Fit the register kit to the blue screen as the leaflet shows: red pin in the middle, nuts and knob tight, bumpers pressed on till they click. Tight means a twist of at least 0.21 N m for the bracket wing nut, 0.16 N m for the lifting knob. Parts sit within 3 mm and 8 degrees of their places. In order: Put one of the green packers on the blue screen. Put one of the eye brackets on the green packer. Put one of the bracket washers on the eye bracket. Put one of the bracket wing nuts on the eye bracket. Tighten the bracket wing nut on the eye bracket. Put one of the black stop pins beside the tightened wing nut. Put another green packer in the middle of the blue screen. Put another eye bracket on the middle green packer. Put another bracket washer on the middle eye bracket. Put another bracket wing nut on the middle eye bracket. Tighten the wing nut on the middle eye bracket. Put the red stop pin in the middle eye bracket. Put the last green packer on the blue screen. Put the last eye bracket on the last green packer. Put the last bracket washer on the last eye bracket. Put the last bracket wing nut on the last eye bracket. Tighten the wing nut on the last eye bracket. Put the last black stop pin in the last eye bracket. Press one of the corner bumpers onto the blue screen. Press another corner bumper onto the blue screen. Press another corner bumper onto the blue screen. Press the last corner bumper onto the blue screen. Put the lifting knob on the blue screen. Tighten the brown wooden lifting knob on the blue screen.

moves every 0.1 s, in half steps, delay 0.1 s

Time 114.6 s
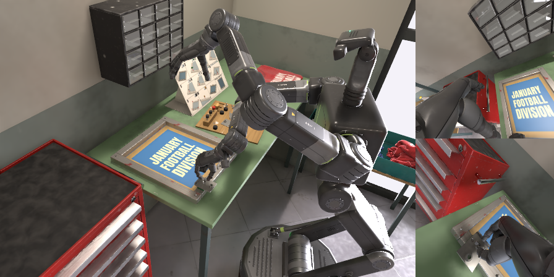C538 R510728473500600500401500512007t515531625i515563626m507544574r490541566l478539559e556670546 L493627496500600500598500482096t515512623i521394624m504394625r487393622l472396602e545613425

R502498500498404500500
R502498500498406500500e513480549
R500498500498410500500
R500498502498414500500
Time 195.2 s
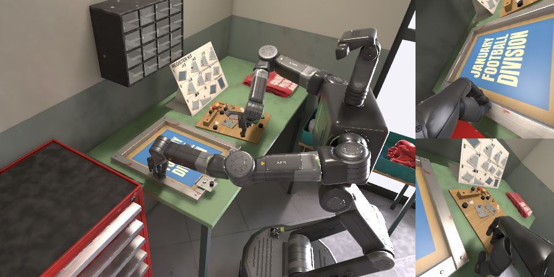C538 R553723550499600502497498600023t516520606i516574607m506544575r490540566l479539560e576648587 L466736481504599484533484407000t512456623i521455623m505452624r488449622l472412610e537676431

R555500637498552500500
R555500635500550500500
R555500635500550500500
R554502631500548500500
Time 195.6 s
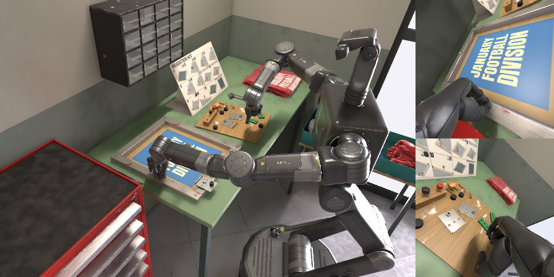C538 R564723576500600501530499595023t516520606i516574607m506544575r490540566l479539560e599648604 L466736481504599484533484407000t512456623i521455623m505452624r488449622l472412610e537676431

R546514611498542500500
R534528586500532498500
R520540555500522498500
R509544528
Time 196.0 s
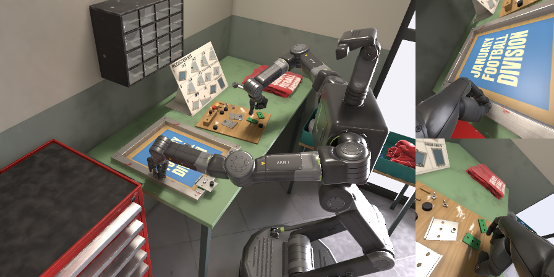C538 R573727596500600499554501584023t516520606i516574607m506544575r490540566l479539560e620652611 L466736481504599484533484407000t512456623i521455623m505451624r488449622l472412610e537676431

R500536508502504500500
hold
hold
hold
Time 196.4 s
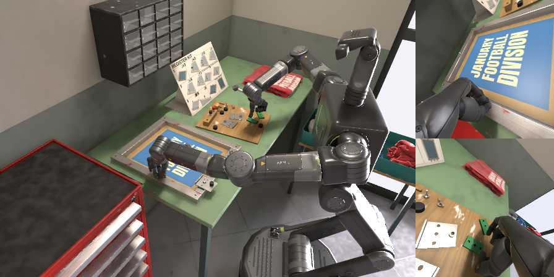C538 R574733599500600500557500582023t516520606i516574607m506544575r490540566l479539560e621654612 L466736481504599484533484407000t512456623i521455623m505451624r488449622l472412610e537676431

hold
hold
hold
R494498497
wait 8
R496512501500498500500
R495526503500496500500
